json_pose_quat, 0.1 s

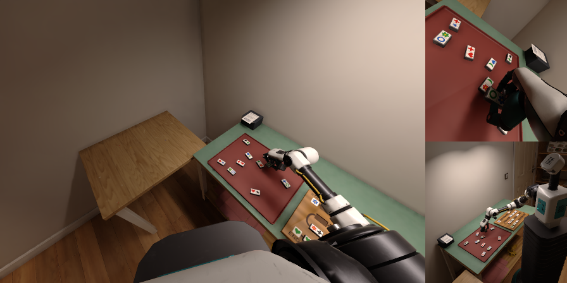R 413 -423 66, 0 -1 -100, 95 31 0, 13, tips 17 27 106, 17 66 108, 6 45 63, -10 43 56, -22 42 51. Base. Camera 67 -23 744, 65 -14 -75, -21 -98 0
{"arm": {"position": [0.413, -0.423, 0.066], "rotation": [0.003, 0.588, 0.809, -0.002], "gripper": 0.013, "thumb": [0.017, 0.027, 0.106], "index": [0.017, 0.066, 0.108], "middle": [0.006, 0.045, 0.063], "ring": [-0.010, 0.043, 0.056], "little": [-0.022, 0.042, 0.051]}, "base": [0.000, 0.000, 0.000]}

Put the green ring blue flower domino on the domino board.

{"arm": {"position": [0.377, -0.448, 0.067], "rotation": [0.000, 0.486, 0.874, 0.000], "gripper": 0.000, "thumb": [0.017, 0.032, 0.104], "index": [0.019, 0.059, 0.105], "ring": [-0.010, 0.044, 0.055], "little": [-0.021, 0.041, 0.052]}}
